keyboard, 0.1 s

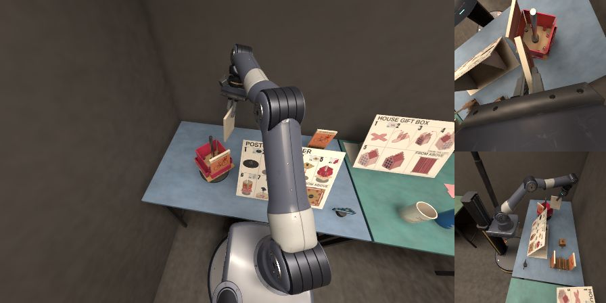R 16 453 554, -17 93 -32, -91 -2 42, 10. Base. Head 10 53. Camera 772, 0 80 60, 100 0 0

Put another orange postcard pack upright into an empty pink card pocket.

> a23 f1 s2 e4 x3
